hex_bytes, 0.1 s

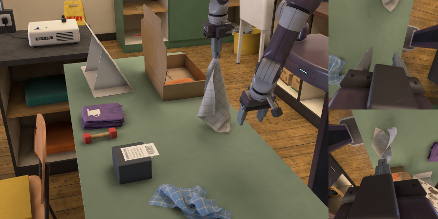R 190 514 1420, 1 100 1, -97 1 -26, 2. L 277 639 1147, -8 92 39, 97 -2 26, 59. Base. Camera 815, 0 47 89, 100 1 0

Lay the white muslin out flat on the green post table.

800800800800800800F5E8307ED8B47FC8727F55EB800800800
